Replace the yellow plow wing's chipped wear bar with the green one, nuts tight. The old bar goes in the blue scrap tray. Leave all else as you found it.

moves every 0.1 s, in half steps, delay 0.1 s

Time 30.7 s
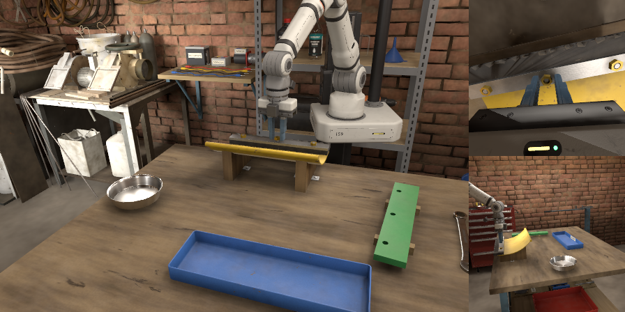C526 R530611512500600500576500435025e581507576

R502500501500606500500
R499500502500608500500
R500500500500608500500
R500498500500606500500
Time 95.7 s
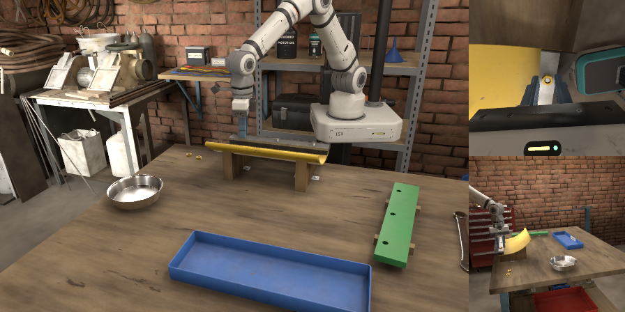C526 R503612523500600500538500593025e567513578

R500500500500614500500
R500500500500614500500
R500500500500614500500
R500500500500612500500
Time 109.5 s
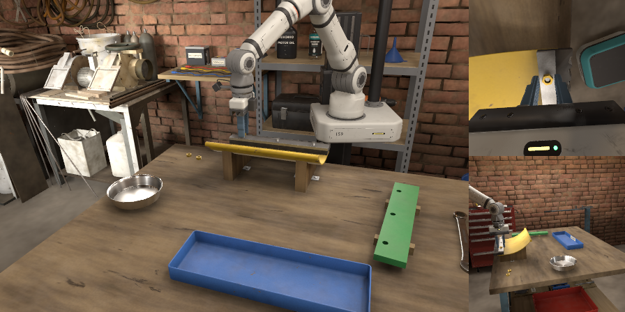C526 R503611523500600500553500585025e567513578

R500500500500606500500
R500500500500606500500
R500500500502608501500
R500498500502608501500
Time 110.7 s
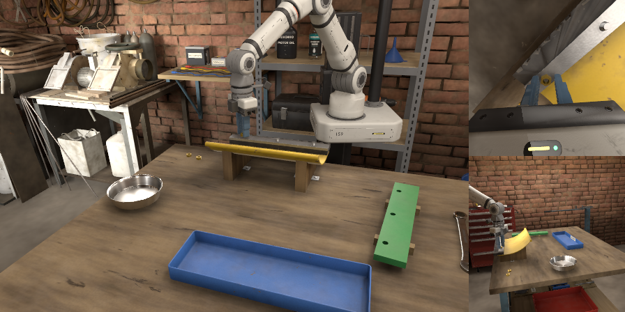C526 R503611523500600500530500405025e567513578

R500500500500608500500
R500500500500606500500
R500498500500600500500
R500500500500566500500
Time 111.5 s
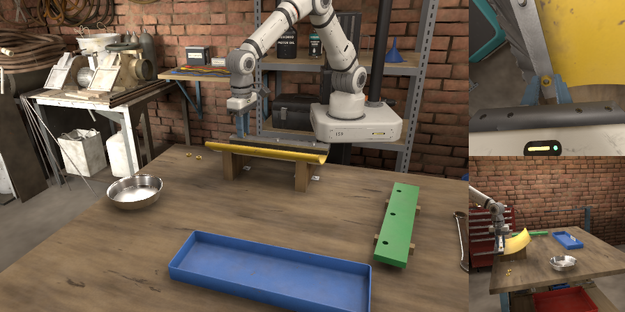C526 R503611523500600500447500415025e567513578

hold
R498500499
hold
hold
R500500500499454502500
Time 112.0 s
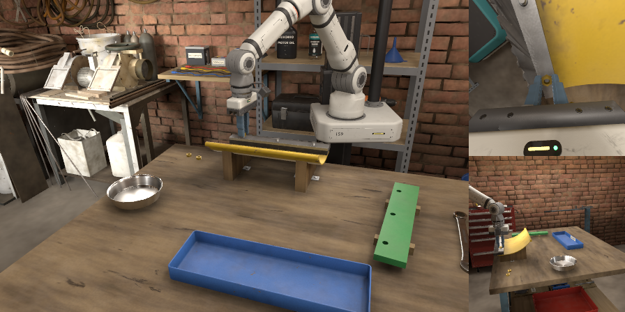C526 R503611523500600500447500415016e567513578

R500500500499408502500
R499500497500384500500
R499500497501384498500
R499500497500384500500
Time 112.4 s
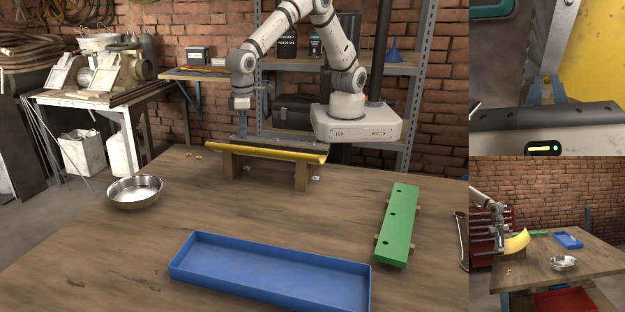C526 R503611523500600500516500401016e567513578

R499500497498384499500
R499500497498382499500
R499500497498382499500
R499500497500384500500
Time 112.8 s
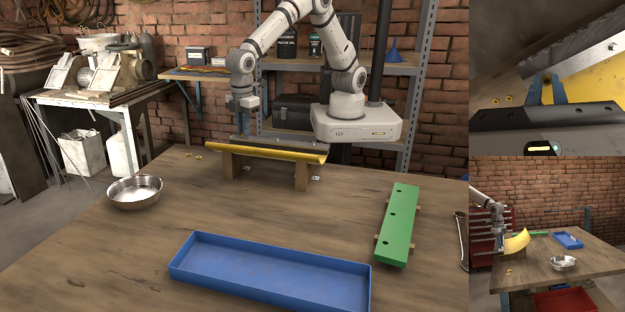C526 R503611523500600500578500437016e567513578

R500500496500384500500
R500500496498384499500
R502500496498384499500
R502500496498384499500
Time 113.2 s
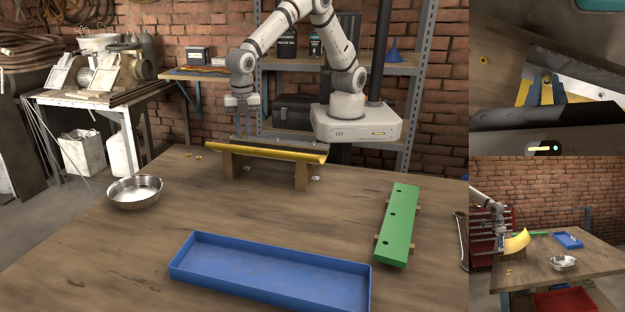C526 R503611523500600500597500524016e567513578

R502500496498382499500
R502500496498382499500
R502500496498384499500
R502500496498384499500
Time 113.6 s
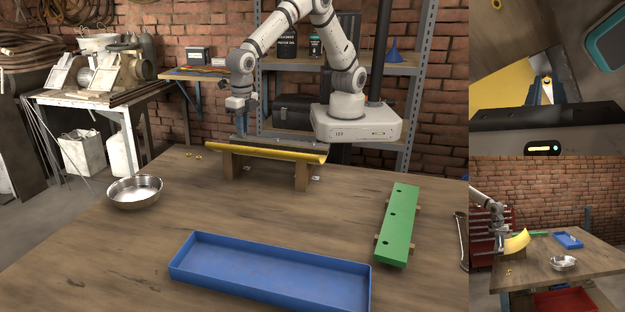C526 R503611523500600500548500588016e567513578

R502500496498384499500
R503500497498382499500
R503500497500390500500
R503496499500430500500
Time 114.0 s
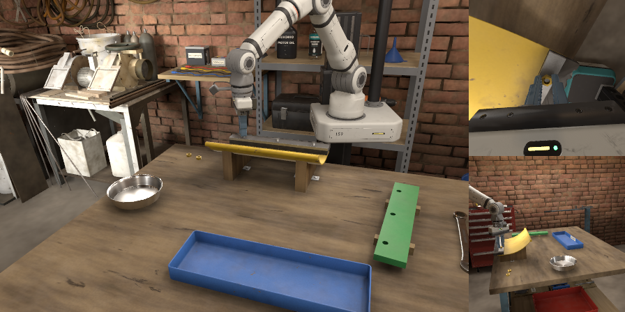C526 R503611523499600500469500595016e568513578

R503492499501472498500
hold
hold
hold
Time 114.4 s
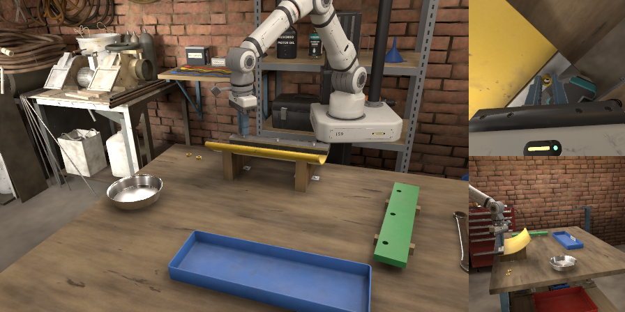C526 R503610523500600500457500590016e568512578

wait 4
R497502501
hold
hold
hold
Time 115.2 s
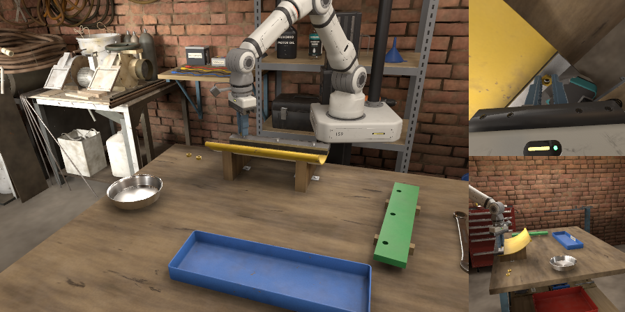C526 R503610523500600500457500590016e567513578

R489470500496502505500
R475446498491506511500
R458446497483510519500
R447468496479514523500
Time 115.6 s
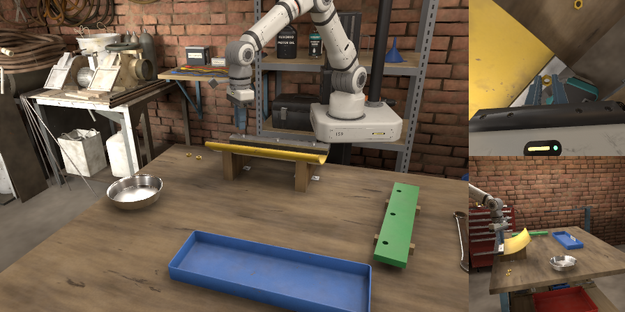C526 R498602523493600494461503592016e569510582

R441484496478516525500
R438486497478518525500
R428490494477520523500
R417494496479524517500
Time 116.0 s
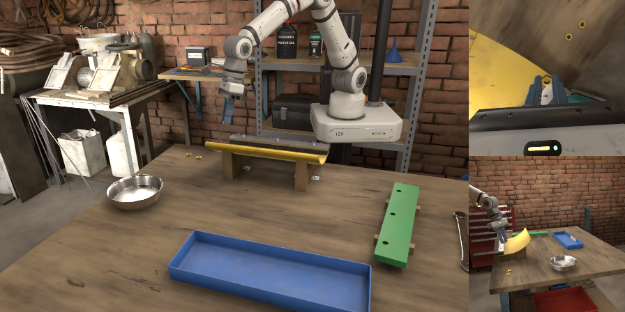C526 R487599522477596482470510595016e570508585

R402502498485528509500
R393508499490532502500
R399522501494532493500
R413534503499530487500
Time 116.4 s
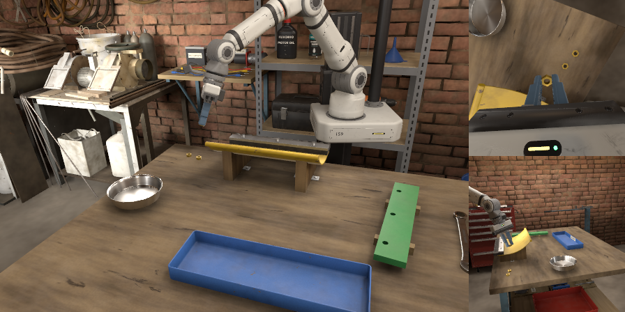C526 R465601522469593479492519598016e557518582

R439542504507524479500
R461544505512518473500
R478546506516516470500
R487548505516516470500
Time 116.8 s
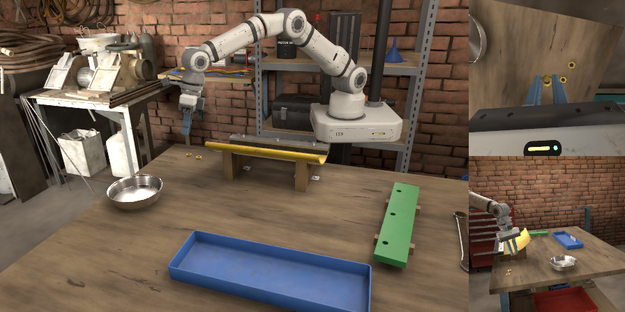C526 R455610523484598490510512599016e543536576

R494556504515514472500
R497558503512510477500
R499540502508506486500
hold
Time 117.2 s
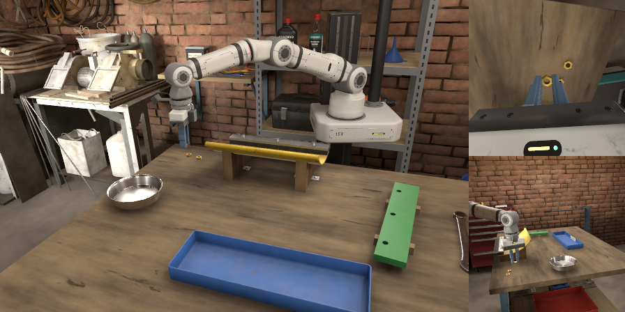C526 R454621523500600500519500598016e534557571

R502498501
hold
R500504500
R500520500
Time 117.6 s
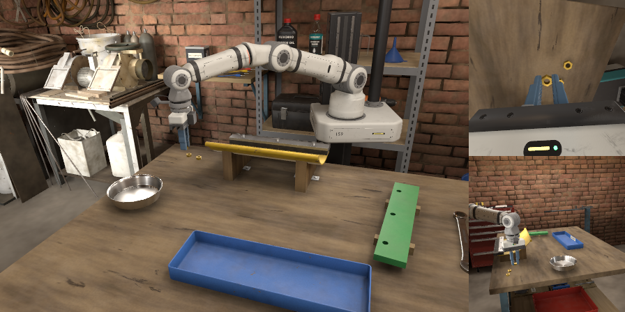C526 R454621523500600500519500598016e534557571

R500540500
R500548500
R500544500
R500534500
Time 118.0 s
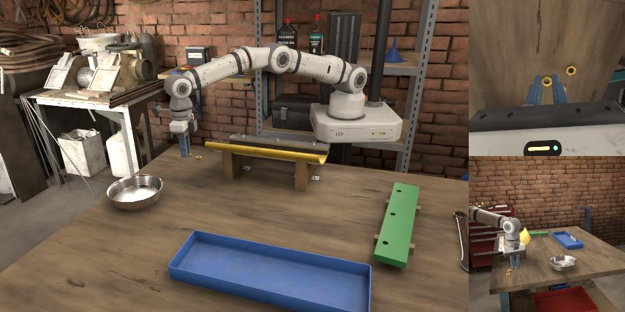C526 R454630523500600500519500598016e534559571

R500526500
R500514500
R500506500
R500504500
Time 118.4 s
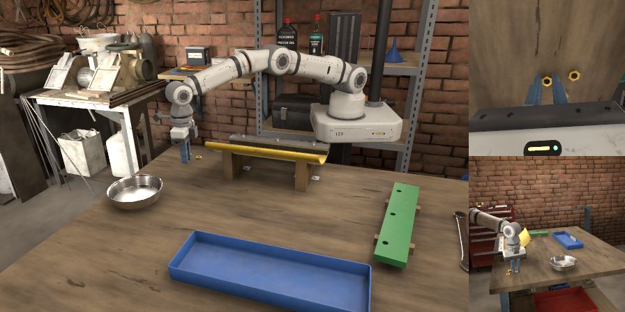C526 R454633523500600500519500598016e533560571

hold
hold
R500504500500500500510
R500504500500500500509
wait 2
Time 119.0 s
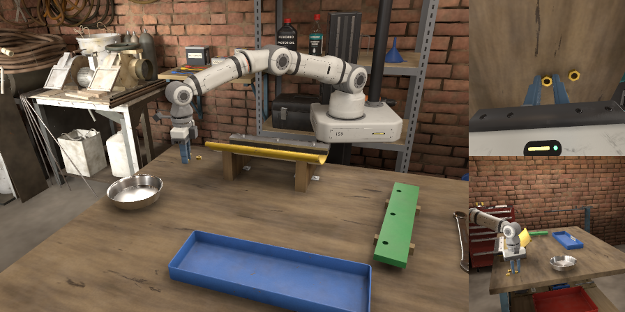C526 R454634523500600500519500598025e533560571

hold
hold
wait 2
R500462500
R500428500499502502521
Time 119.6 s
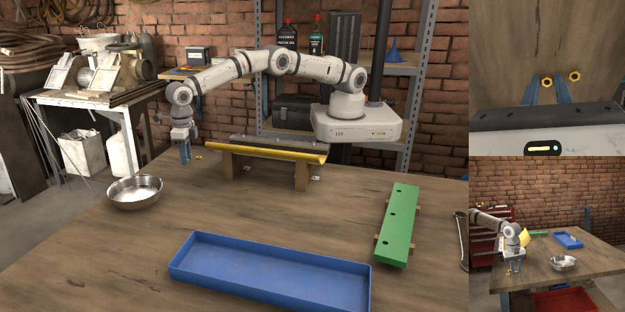C526 R454632523500600500519500598025e533559571

R502410501497510507500
R504420500494520513500
R503438497490528517500
R506454496487532519500
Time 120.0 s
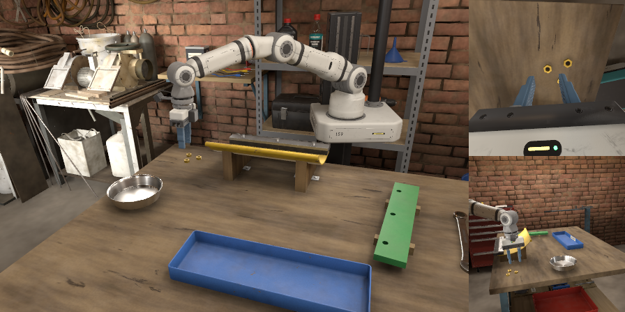C526 R455617523493600497528505596045e537550572

R506466496486534516500
R509468495485534513500
R511472496485536513500
R512472497484536511500
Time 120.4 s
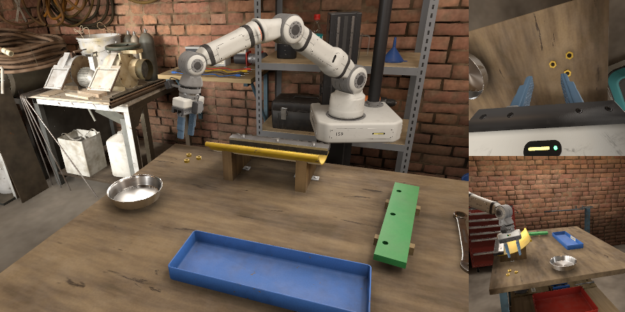C526 R456609522479597490551520583046e546532576

R513472495483534510500
R516474494481532509500
R520476494479532508500
R522478494480534506500
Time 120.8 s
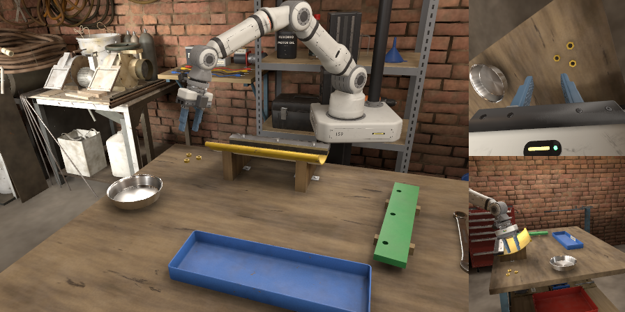C526 R460604521470594483568534565046e553523580

R522480494479534504500
R525482493477532503500
R527482494478532501500
R528484495479532497500
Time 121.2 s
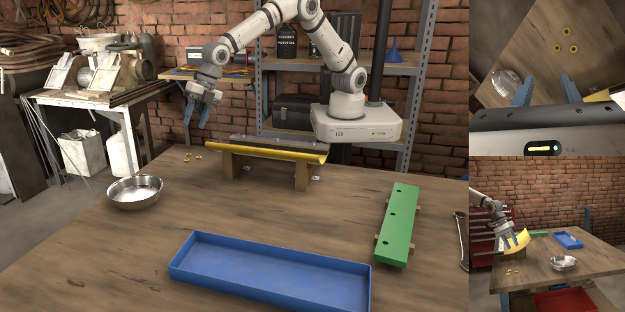C526 R465600520463590476580544541046e560516583

R529488493481534494500
R531490494480534491500
R534490493483534490500
R535492496483534488500
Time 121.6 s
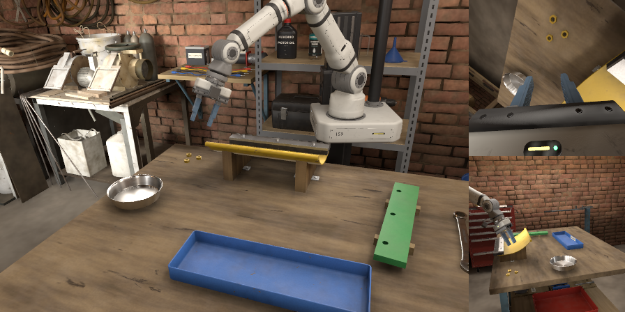C526 R471597519461588473589543514046e565511584

R534494493484534486500
R535494496484534486500
R535496496484534486500
R536496494484534486500
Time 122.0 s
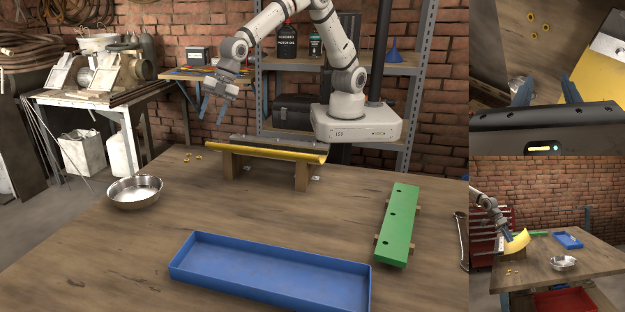C526 R478596517463588472593535487046e569508585

R536500494486534487500
R535500496486534487500
R535500496484534486500
R533498495484534486500
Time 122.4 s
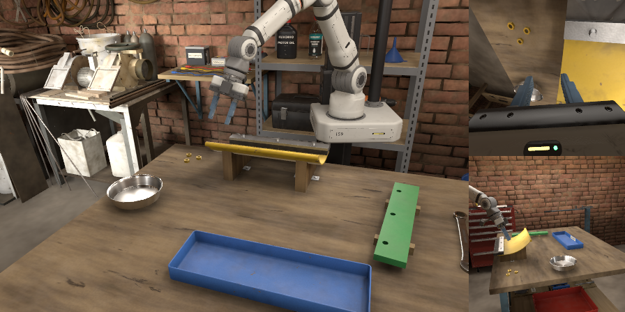C526 R485596516464589471589524461046e573506586

R536500494486534487500
R536500494486534487500
R535500496484534486500
R533500495484534486500
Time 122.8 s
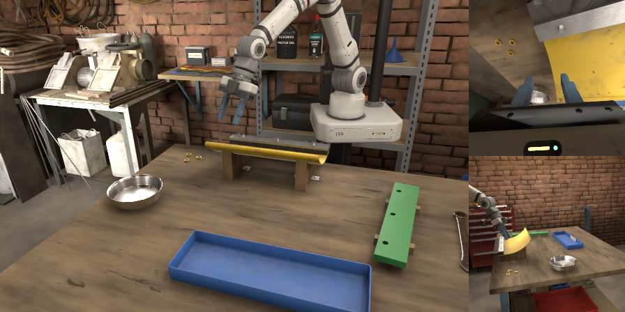C526 R493596515465589470578510439046e577504587

R536500494487534485500
R536500494487534485500
R535500496489536486500
R536500498493536486500
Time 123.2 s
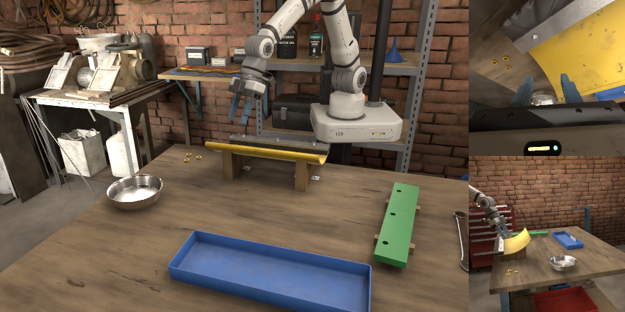C526 R500596514467589470561496421046e581502588

R536502498498536486500
R534502497499538487500
R534500497500540489500
R533500499501540492500
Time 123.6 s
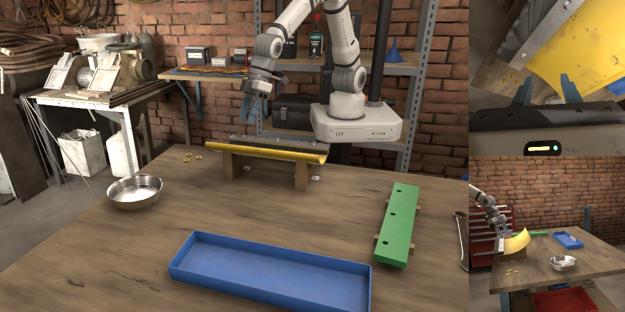C526 R507597513468592478537491407046e584501587

R533502499505538493500
R533504499505538493500
R533504499506540496500
R533502499504540500500
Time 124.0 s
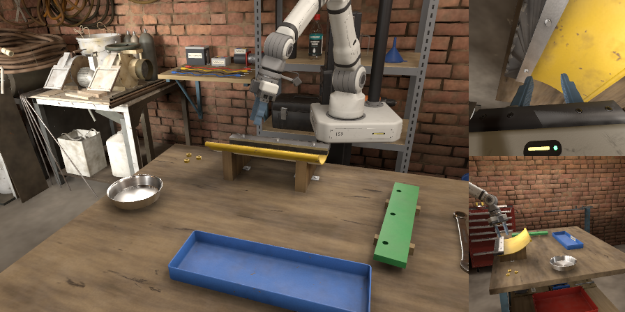C526 R514597513467594490509493401046e586501584

R533502499505540502500
R532504501505540502500
R532506501507540505500
R535510500508538508500
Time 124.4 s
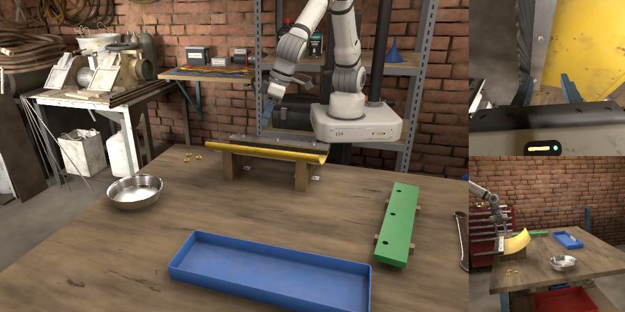C526 R521598513464593504481497402046e589502581

R542520499509532510500
R545528498509526510500
R531522498504516506500
hold
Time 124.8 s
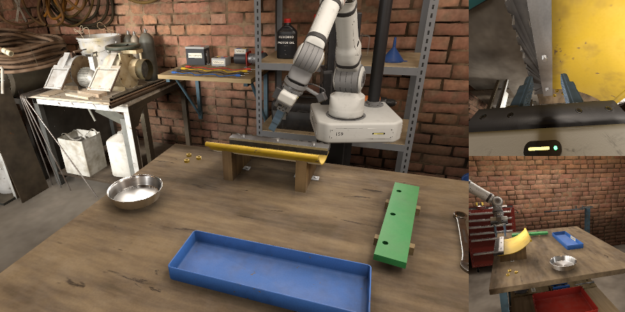C526 R529603513460590516463500407046e591504575

hold
R500498500500500500500
hold
hold
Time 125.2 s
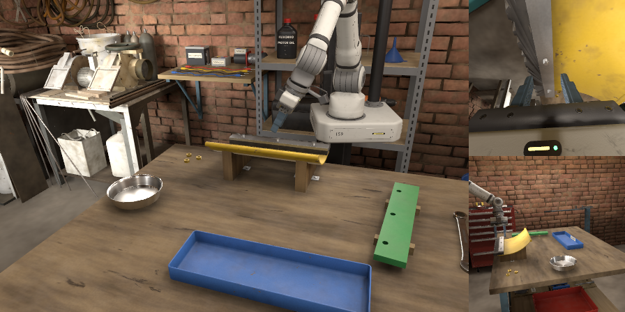C526 R529603513460590516463500407046e591504575

R500518500
R500536500
R500544500
R500538500
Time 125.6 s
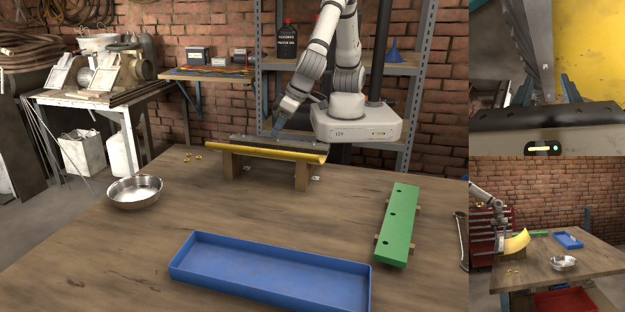C526 R529608513460590515463500407046e590505573

R501530503
R500524500
R500514500
R500508500
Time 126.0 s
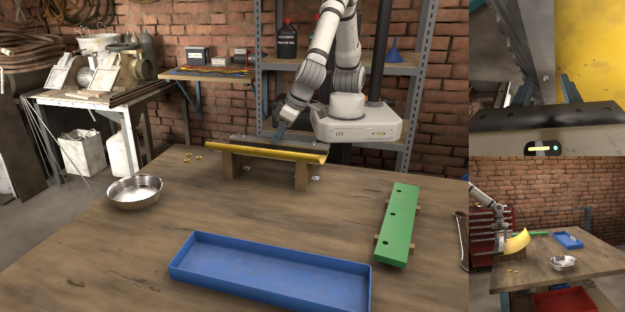C526 R529613513460590516463500407046e589507571

hold
hold
R500500500500500500468
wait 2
R500498500
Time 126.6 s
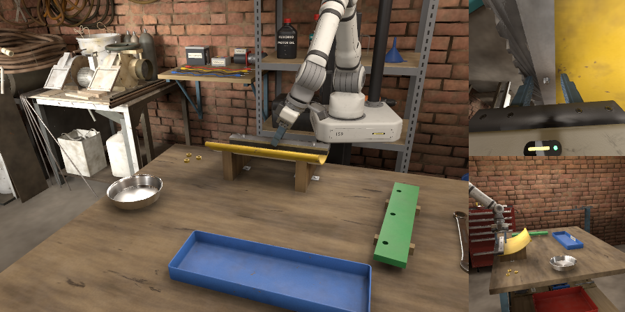C526 R529614513460591516463500407040e589507571

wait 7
R500496500
hold
hold
R500480500
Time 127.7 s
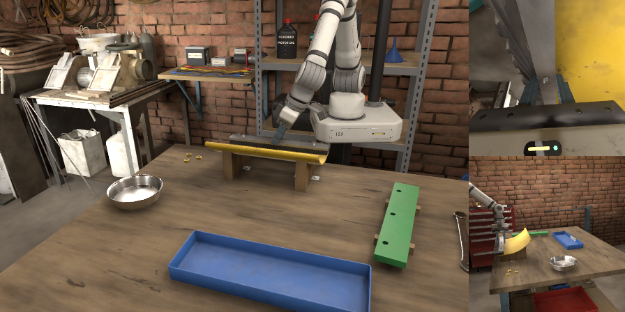C526 R529614513460591516463500407030e589507571

R500460500
R502440501
R503430497500498500500
R510420476500492500500
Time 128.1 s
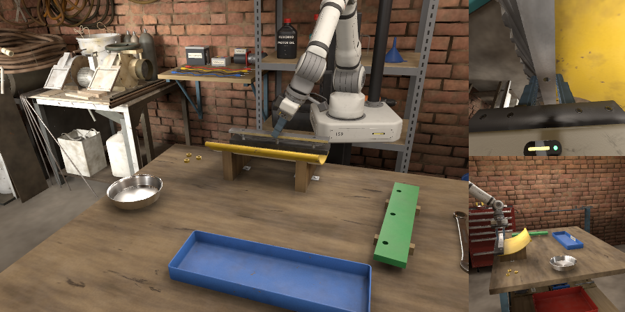C526 R529604513461591515463500407030e591504575

R521422452500486500500
R532438427500474500500
R537460411502466501500
R539476401500462500500
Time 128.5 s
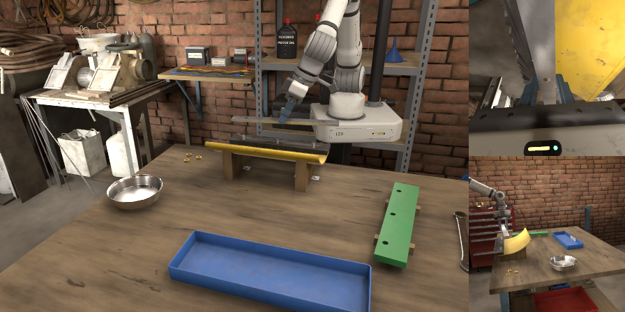C526 R535592499459591509479500402030e594504573

R542486400500462500500
R544492401499462502500
R544494401499460502500
R543496399500460500500
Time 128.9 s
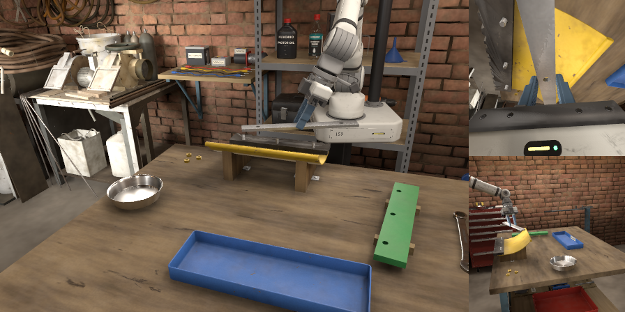C526 R543590478457590497507500400030e597509564

R543498399498462499500
R542506400498462499500
R543516403499462502500
R540532409499462502500
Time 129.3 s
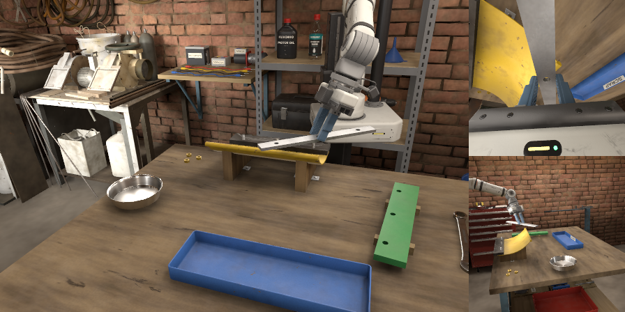C526 R552592458460591486535500406030e598517554

R537546416500462500500
R531560430498462499500
R525570443498464499500
R518574460500468500500
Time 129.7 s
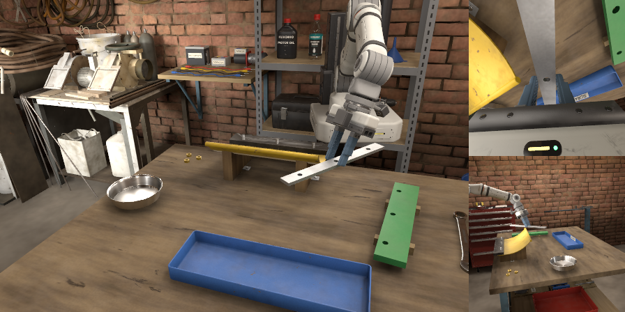C526 R559604442465591475559500419030e599526545

R514574473500470500500
R509568484498476499500
R506562492498482499500
R502554496500488500500
